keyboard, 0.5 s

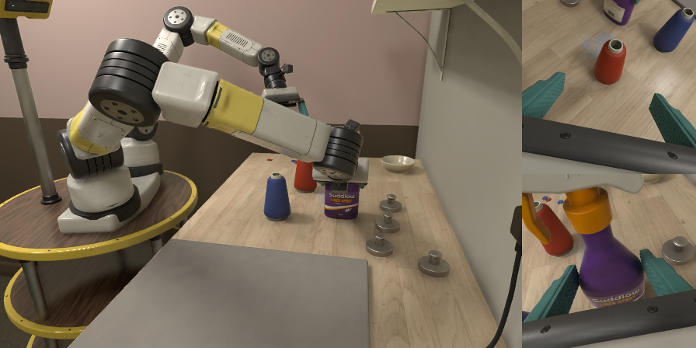R 184 326 824, 22 53 82, 97 0 -26, 79. L 81 263 1103, 22 73 -65, -94 -1 -33, 110. Camera 417, -1 34 94, 100 4 0

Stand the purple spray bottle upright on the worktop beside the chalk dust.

R> z31
